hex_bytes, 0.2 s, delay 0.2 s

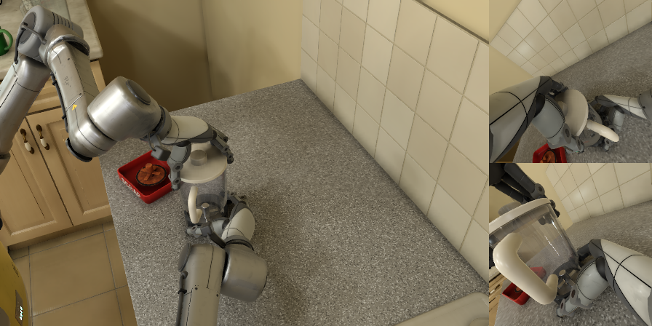R -114 743 678, -68 42 60, 66 -1 75, 94, tips 10 -4 134, 26 105 136, 7 109 136, -11 44 71. L -118 619 673, 0 100 4, -75 2 -66, 99, tips 10 2 134, 27 -116 133, 8 -111 137, -10 -109 132. Base. Camera 768, -3 67 75, 100 5 0

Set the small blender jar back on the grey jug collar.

8008008008008008002798037DC7FE8008117FF7FF7D88008008008007D981F7FE80F805C68310800800800800800800800800800800800800800800800
